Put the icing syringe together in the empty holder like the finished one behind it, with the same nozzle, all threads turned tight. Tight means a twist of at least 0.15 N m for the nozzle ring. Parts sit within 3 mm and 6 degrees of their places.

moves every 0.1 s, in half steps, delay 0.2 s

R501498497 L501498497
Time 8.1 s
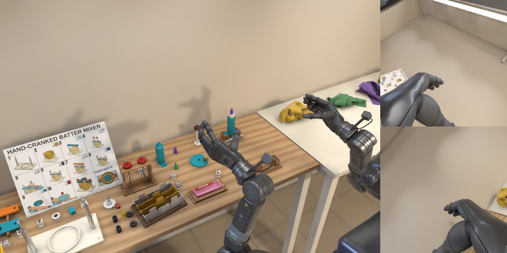C535 R606660505406485529531488594096t515488623i521606624m504606625r487607622l472604602e672740488 L522649459499483599593535507096t515512623i521394624m504394625r487393622l472396602e530744406

hold
Ri501500500r500489501l500498501
Ri502500500m501500500r500458494l502476507
Ri502500500m502500500r502437467l506446496
Rm502500500r503450448l507439468
Rl505462455
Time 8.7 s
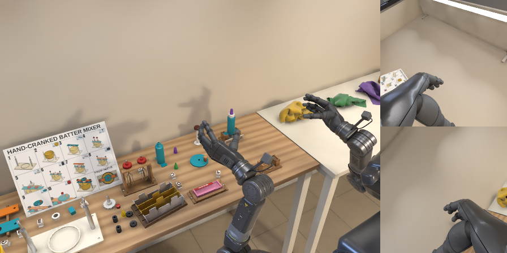C535 R606660504406485529531488594096t515488623i523605624m505606625r487576620l473588608e672740488 L522649459499483599593535507096t515512623i521394624m504394625r487393622l472396602e530744406

Rl501489465
Rl500500486
Rr500501495l501500495
Rl501501497
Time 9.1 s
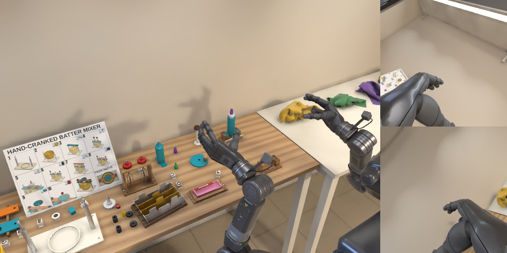C535 R606660504406485529531488594096t515488623i523606624m506606625r490539571l479538566e672740488 L522649459499483599593535507096t515512623i521394624m504394625r487393622l472396602e530744406

Rr500500498l501500498 Li501500500r500511501l500502501
Rr500500499l500501499 Li502500500m501500500r500542494l502524507
Li502500500m502500500r502563467l506554496
Lr503550448l507561468
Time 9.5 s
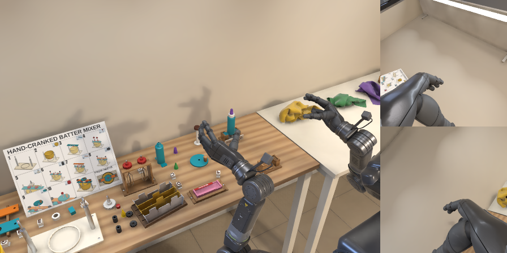C535 R606660504406485529531488594096t515488623i523606624m506606625r490540567l479538560e672740488 L522649459499483599593535507096t515512623i522395624m504394625r487401622l472398603e530744406

Ll505538455
Ll501511465
Ll500500486
Lr500500498l501500496
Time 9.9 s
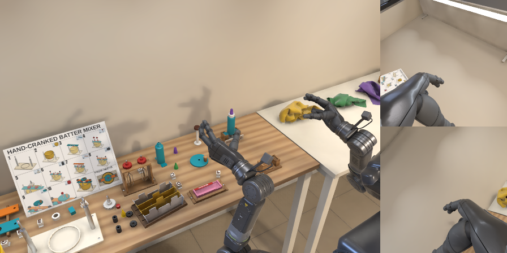C535 R606660504406485529531488594096t515488623i523606624m506606625r490540566l479539560e672740488 L522649459499483599593535507096t515512623i523394624m506394625r490460572l479463570e530744406

R503492497e491502495 L503492497r500499496l501499497e509498505
R503482497e471504484 L505482496r500500498l501500498e524492516
R504470494e460498471 L504468494r500500498l500500499e535482520
R504460494501500502500e459488465 L504458494501500502500r500500498l500499499e541472515
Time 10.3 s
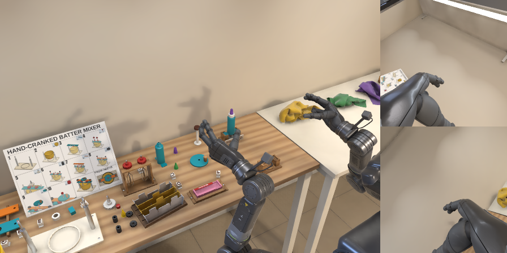C535 R606659504406485529531488594096t515488623i523606624m506606625r490540566l479539560e672740488 L522648459499483599593535507096t515512623i523394624m506394625r490460568l479462561e531743406

R503450497e460476462 L502450495l500499499e540460513
R501442497e459466465 L503444497e537452517
R501446497e465462469 L502446499e533452512
R502454499e477466471 L500452500e528456505
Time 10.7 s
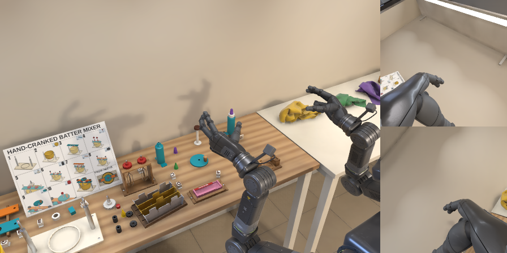C535 R606650504406484529531488594096t515488623i523606624m506606625r490540566l479539560e663737481 L522639458499483599593536507096t515512623i523394624m506394625r490460566l479461560e538737410

R503458501e485468474 L500458500e527460502
R502456499e485466476 L502456499e524460501
R499456498e483464475 L502456499e522458501
R500460500e485466476 L502460499e522462500
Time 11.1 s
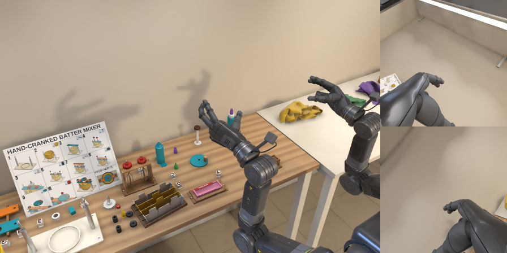C535 R606640504406484529531488594096t515488623i523606624m506606625r490540566l479539560e657729475 L522629458500483599593536507096t515512623i523394624m506394625r490460566l479461560e545727412

R502460499e486466478 L502460499e522462501
R502458499e484462478 L502458499e520458502
R502458499e484464478 L500458500e520460502
R502458499e483462479 L500458500e521458504
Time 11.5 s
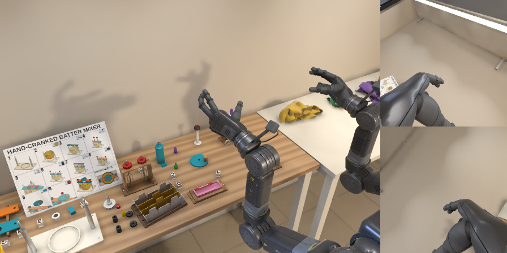C535 R606631504406484529531488594096t515488623i523606624m506606625r490540566l479539560e654721471 L522620459499483599593536507096t515512623i523394624m506394625r490460566l479461560e549718412

R500460500e483464479 L502460499e519460505
R500464500e483466479 L502462499e519462503
R502460499e479462476 L502460499499500498500e520458507
R501462497499500498500e476462473 L502462499e525460507
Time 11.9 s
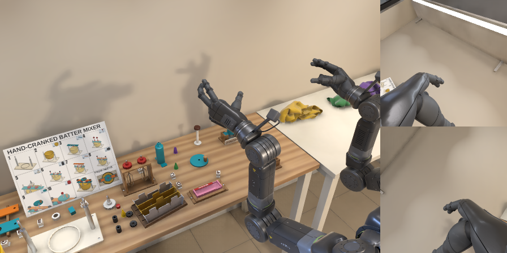C535 R606623504406484529531488594096t515488623i523606624m506606625r490540566l479539560e651714466 L522612459499483599593536507096t515512623i523394624m506394625r490460566l479461560e553709413

R502468499e479468470 L502468499e526466504
R502480499e477480471 L501480497e524478505
Re477492477 L501490497e518490507
hold
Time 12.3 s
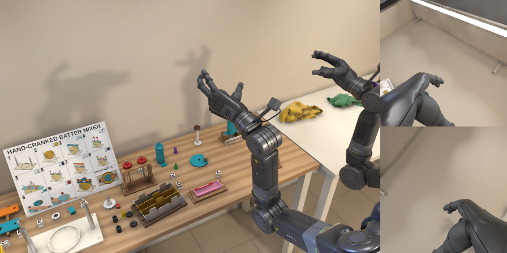C535 R606616505406485529531488594096t515488623i523606624m506606625r490540566l479539560e646706461 L522605459499484599593535506096t515512623i523394624m506394625r490460566l479461560e558701414

hold
hold
hold
R494514502499500492500t500503501i500494501m500497500e521506513 L512518486493498499500t500497501i500506501m500503500e480514483
R484536509496498484500t500509501i500488501m500491500e546512526 L520540476485496495500t500491501i500512501m500509500e458526461
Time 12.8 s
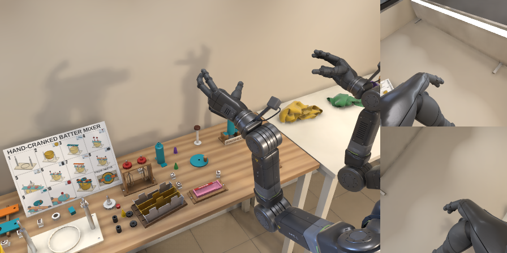C535 R606616505406485529531488594096t515488623i523606624m506606625r490540566l479539560e643705458 L522605459499484599593535506096t515512623i523394624m506394625r490460566l479461560e560700415

R478556516494496476500t500512501i500486501m500488500e573512541 L526564469477496492500t500488501i500514501m500512500e442534440
R473566518492496471500t500511500i501488500m500488500e593504550 L530578468470496491500t500489500i501512500m500512500e433530428
R470574521492496464500t500511500i501489500m500488500e600494553 L531592470466494491500t500489500i501504500m500512500e435528423
R468578522491496463500t500512500i500496500m500488500e589484547 L528598473466494491500t500494500i500504500m500505500e464530439
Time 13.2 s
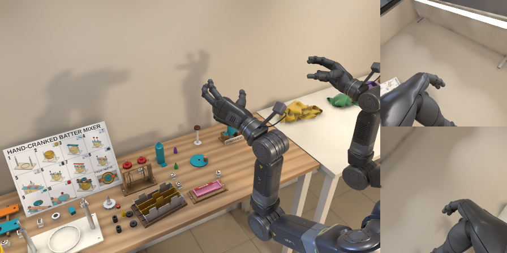C535 R602623506404495528529487595084t515496624i523594626m506598625r490540566l479539560e652707463 L525613455497493600594533506084t515504624i523406626m506402625r490460566l479461560e553704408

R467582525491496463500t500507500i500496500m500495500e561486531 L523602482466494491500t500495500m500504500e493534457
R467582525489494463500t500505500i500497500m500495500e530492514 L520604490465494489500t500494500i500503500e510536468
R464582524489494463500t500505500i500496500r500500499l500500499e511494506 L516606497465494489500t500498500i500501500e515536470
R464580522491496463500t500501500i500499500m500498500 L512604502465494489500t500495500i500502500m500503500e517536469
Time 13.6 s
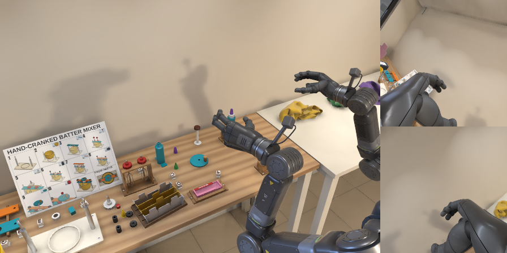C535 R595641511406522525523487596060t515509624i524585626m506584625r490540566l479539560e670705472 L530635450492517598596527503066t515494624i524413626m506412625r490460566l479461560e545712395

R464582522491496463500t500505500i500497500m500497500 L508606510463494489500t500502500i500500499m500501500e517534469
R464580522491496463500t500499500i500501500m501500500 L504604516466494491500t500502500i500499500e518530471
R462582523491494463500i500501500r500500501l500500501 L501606523466494491500i500499500e519528473
R462580523491494463500i500501500m500501500 L497604529465492489500e516520482
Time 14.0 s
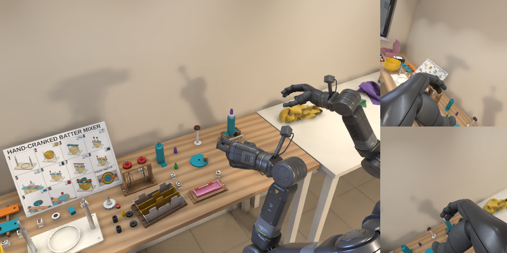C535 R588660517415548519516489598054t515513624i524581626m506582625r490540566l479539559e671704473 L532659451490542590598519502060t515490624i524415625m506415625r490460566l479461560e549719388

R463580524492496464500 L491600536465492489500e514512492
R462582523492496464500 L488598544465494489500e502504495
R462582523491496463500e479466513 L484594550466494491500e496494506
R462580523492496464500e473460513 L478588557466494491500e500488520
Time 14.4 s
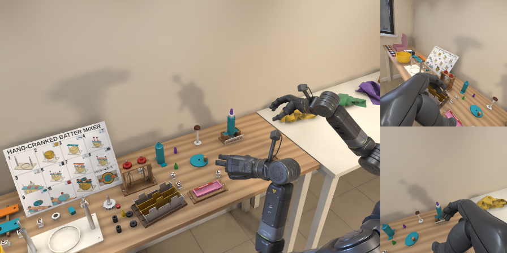C535 R580679522430571512510493599055t515512624i524582626m506582625r490540566l479539560e667701474 L531683456490564576599512503063t515492624i524414625m506415625r490460566l479461560e553724383

R468572522493498468500e465468504 L475582565468494490500e505482537
R472560516493496473500 L471574571468494490500e503474549
R479546513495498478500 L470562569470494491500e502466556
R486532508496498486500 L471548564473494492500
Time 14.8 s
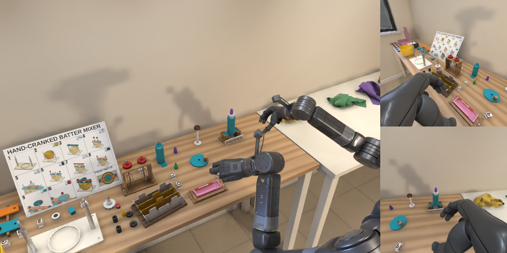C535 R572697527451587505506497600055t515512624i524582626m506582625r490540566l479539560e661694475 L527703468492582557600506505063t515492624i524414625m506414625r490460566l479461560e553722387

R494516502499500492500 L477530553480496493500
L483516537488498496500
L493504518495498498500
L498498505
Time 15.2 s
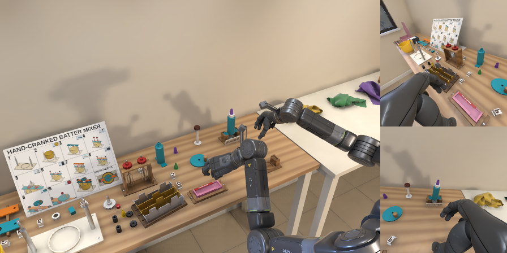C535 R569706529461592502504500600055t515512624i524582626m506582625r490540566l479539560e656691475 L521716481496592539600501509063t515492624i524414625m506414625r490460566l479461560e553715398

hold
hold
hold
hold
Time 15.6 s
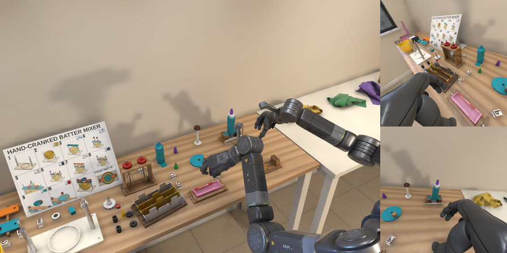C535 R569705529462592502504500600055t515512624i524582626m506582625r490540566l479539560e656691475 L519717484497593536600500510063t515492624i524414625m506414625r490460566l479461560e554713401

R501496497 L504496498
R501494497 L503494497
hold
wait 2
B502501500
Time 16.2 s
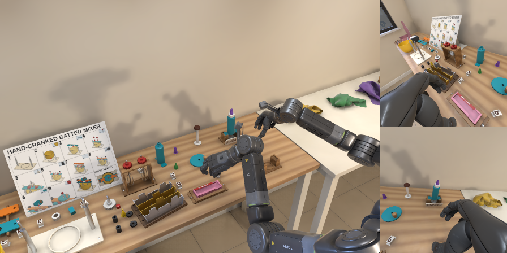C535 R569705529462592502504500600055t515512624i524582626m506582625r490540566l479539560e655691475 L520716484497593536600500509063t515492624i524414625m506414625r490460566l479461560e554713401

B508504499
L500498500 B516508498
B525513496
B533517495
